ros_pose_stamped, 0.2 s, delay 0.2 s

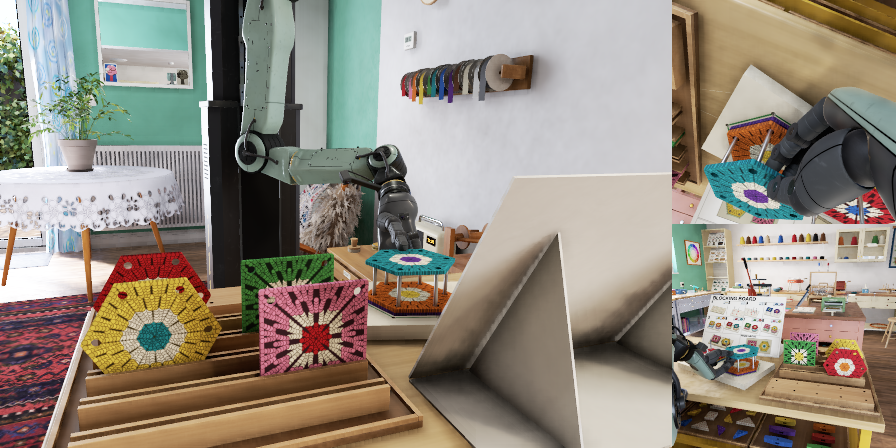R 523 39 92, 90 -43 -2, 2 8 -100, 1, tips 19 45 149, 31 65 151, 8 66 150, -13 51 67. Camera 1164 -453 304, -85 48 -20, 49 87 2
pose: {position: {x: 0.5228, y: 0.0385, z: 0.0917}, orientation: {x: -0.355, y: 0.618, z: -0.577, w: 0.399}}
gripper: {position: 0.0011}
thumb: {thumb_x: 0.0191, thumb_y: 0.0453, thumb_z: 0.1489}
index: {index_x: 0.0313, index_y: 0.0646, index_z: 0.1507}
middle: {middle_x: 0.0085, middle_y: 0.0663, middle_z: 0.1496}
ring: {ring_x: -0.0134, ring_y: 0.0515, ring_z: 0.0670}

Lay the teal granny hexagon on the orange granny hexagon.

pose: {position: {x: 0.5185, y: 0.0417, z: 0.0909}, orientation: {x: -0.355, y: 0.618, z: -0.577, w: 0.399}}
gripper: {position: 0.0000}
thumb: {thumb_x: 0.0212, thumb_y: 0.0583, thumb_z: 0.1442}
index: {index_x: 0.0295, index_y: 0.0577, index_z: 0.1477}
middle: {middle_x: 0.0077, middle_y: 0.0615, middle_z: 0.1472}
ring: {ring_x: -0.0133, ring_y: 0.0506, ring_z: 0.0676}
